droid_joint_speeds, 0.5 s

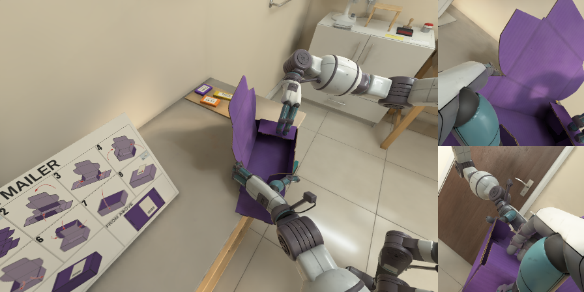R joints 75 31 -41 85 107 -82 -68, 711 -46 882, -10 39 -92, -22 89 40, 54, tips 21 22 153, 30 96 155, 6 96 155. L joints 33 46 -23 115 54 -22 71, 683 144 845, 23 -92 -30, -96 -26 5, 119, tips 20 38 134, 30 -154 136, 6 -153 138. Torso joints 416. Base. Camera 581 588 1416, 38 -56 -74, -82 -58 2

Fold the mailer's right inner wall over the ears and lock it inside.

[0.00, 0.00, 0.00, 0.00, 0.00, 0.00, 0.00, 0.58, 0.000, -0.006, 0.000, 0.000, 0.000, 0.000, 0.000, 0.001, -0.002, 0.00, 0.00, 0.00, 0.00, 0.00, 0.00, 0.00, 0.00, 0.000, 0.000, 0.000, 0.000, 0.000, 0.000, 0.000, 0.000, 0.000, 0.000, 0.000, 0.000, 0.000]
